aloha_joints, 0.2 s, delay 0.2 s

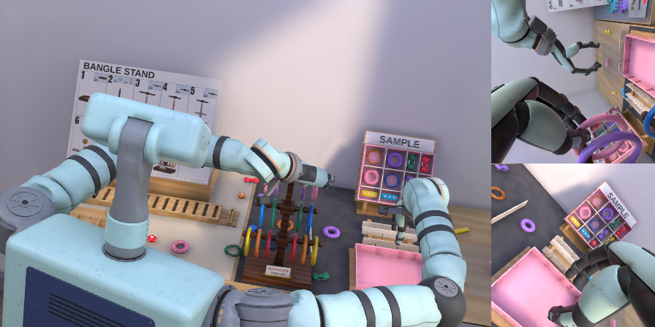R joints 75 74 -52 79 103 -68 25, 654 -359 934, 0 0 -100, 96 28 0, 38, tips 12 14 104, 18 65 106, 3 65 105. L joints 106 22 -69 86 56 -67 24, 599 -164 1037, 78 7 -62, -18 98 -11, 4, tips 13 -30 104, 18 -47 105, 3 -47 105. Torso joints 173. Base. Camera -542 -430 1801, 79 31 -53, 41 -91 9
[1.846, 0.383, -1.203, 1.494, 0.981, -1.170, 0.427, 0.05, 0.013, -0.030, 0.104, 0.018, -0.047, 0.105, 0.003, -0.047, 0.105, 1.303, 1.285, -0.907, 1.371, 1.801, -1.192, 0.431, 0.47, 0.012, 0.014, 0.104, 0.018, 0.065, 0.106, 0.003, 0.065, 0.105, 0.173, 0.000, 0.000, 0.000]

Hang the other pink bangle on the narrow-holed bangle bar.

[1.845, 0.382, -1.204, 1.495, 0.979, -1.172, 0.429, 0.11, 0.013, -0.027, 0.104, 0.018, -0.050, 0.106, 0.003, -0.050, 0.105, 1.303, 1.286, -0.907, 1.371, 1.801, -1.192, 0.431, 0.47, 0.012, 0.014, 0.104, 0.018, 0.065, 0.106, 0.003, 0.065, 0.105, 0.173, 0.000, 0.000, 0.000]
